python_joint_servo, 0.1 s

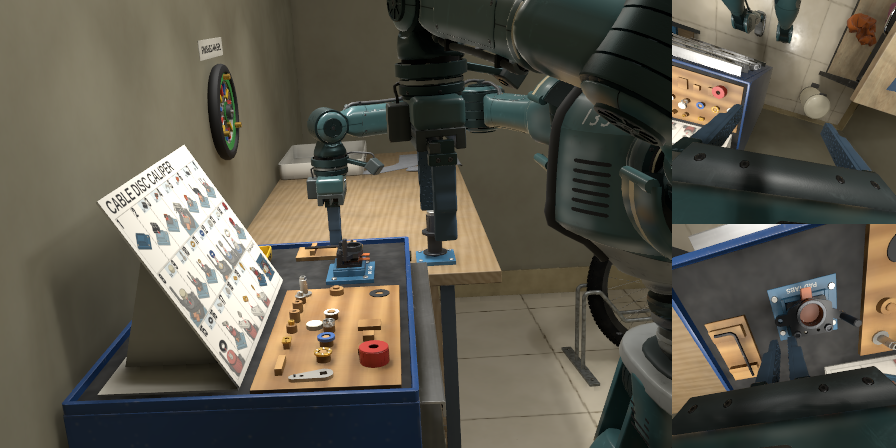R joints 85 75 -85 93 88 -90 22, 440 -453 64, 1 -1 -100, 7 100 -1, 12. L joints 132 51 -98 120 -55 98 -110, 326 183 263, 0 0 -100, 0 100 0, 110. Torso joints 464. Base. Camera 419 953 466, 1 -97 -26, -100 1 -8
right.servo_j([1.486, 1.317, -1.488, 1.627, 1.542, -1.569, 0.384])
right.gripper.move(0.012)
left.servo_j([2.296, 0.883, -1.706, 2.098, -0.960, 1.711, -1.914])
left.gripper.move(0.110)
torso.move(0.464)
base.move(0.000, 0.000, 0.000)

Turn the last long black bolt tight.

right.servo_j([1.479, 1.358, -1.486, 1.690, 1.546, -1.569, 0.404])
right.gripper.move(0.013)
left.servo_j([2.297, 0.885, -1.706, 2.099, -0.960, 1.712, -1.915])
